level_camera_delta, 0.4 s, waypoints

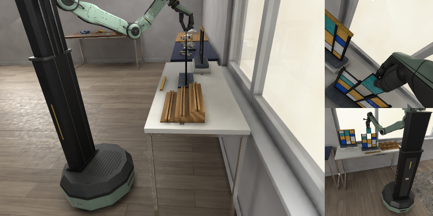R 165 173 1560, 4 100 -4, 100 -4 -3, 0, tips 19 45 149, 27 65 151, 5 64 150, -16 63 146. Base. Camera 1381, -2 46 89, 100 5 0

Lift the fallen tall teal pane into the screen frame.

R500550500500500500499t499519494i499486495m501495498r500498499 B500500500
